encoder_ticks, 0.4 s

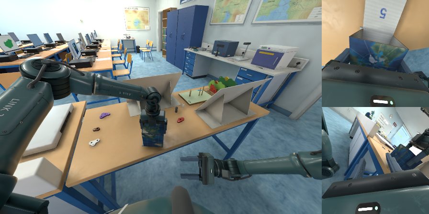R joints 77 40 -136 94 -146 -57 -30, 338 -50 44, -14 99 -1, 64 9 77, 59. L joints 103 24 -119 91 -77 67 66, 483 105 88, -1 0 -100, 8 -100 0, 102. Torso joints 379. Base. Camera 115 13 522, 79 12 -60, 15 -99 0
2928,2501,496,3121,383,1400,1712,59,3224,2319,690,3084,1175,2808,2794,102,379,0,0,2048

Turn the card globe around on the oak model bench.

2927,2501,496,3121,383,1400,1712,59,3211,2325,722,3082,1161,2834,2489,95,379,0,0,2048
